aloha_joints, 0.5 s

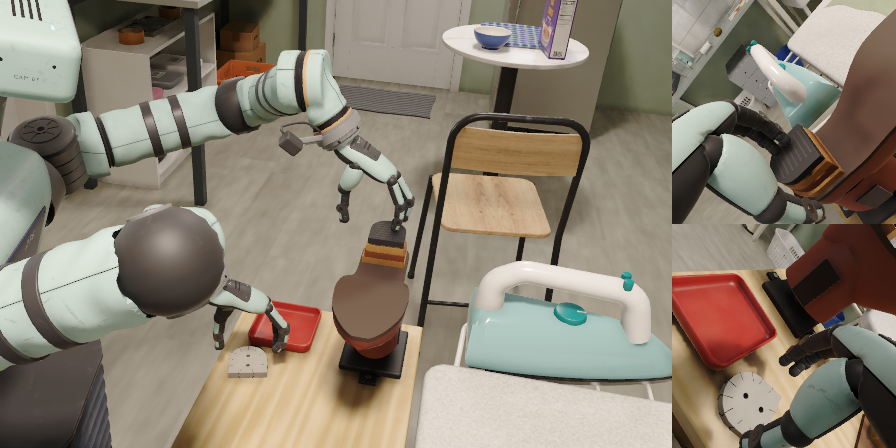R joints 134 39 -100 127 -140 91 -87, 450 11 43, 0 0 -100, 100 4 0, 65, tips 13 0 105, 18 78 106, 3 78 105. L joints 109 49 -50 94 106 -114 89, 611 62 217, 1 0 -100, -97 23 -1, 56, tips 12 -5 104, 18 -74 105, 3 -73 105. Torso joints 105. Base. Camera 510 -736 673, 6 86 -50, 100 -4 5
[1.906, 0.854, -0.871, 1.640, 1.858, -1.991, 1.559, 0.70, 0.012, -0.005, 0.104, 0.018, -0.074, 0.105, 0.003, -0.073, 0.105, 2.331, 0.680, -1.741, 2.218, -2.440, 1.584, -1.516, 0.81, 0.013, 0.000, 0.105, 0.018, 0.078, 0.106, 0.003, 0.078, 0.105, 0.105, 0.000, 0.000, 0.000]

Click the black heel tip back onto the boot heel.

[1.869, 0.876, -0.879, 1.697, 1.849, -1.975, 1.579, 0.70, 0.013, -0.005, 0.104, 0.018, -0.074, 0.105, 0.003, -0.074, 0.105, 2.328, 0.680, -1.742, 2.211, -2.438, 1.580, -1.521, 0.81, 0.013, 0.000, 0.105, 0.018, 0.079, 0.106, 0.003, 0.078, 0.105, 0.105, 0.000, 0.000, 0.000]
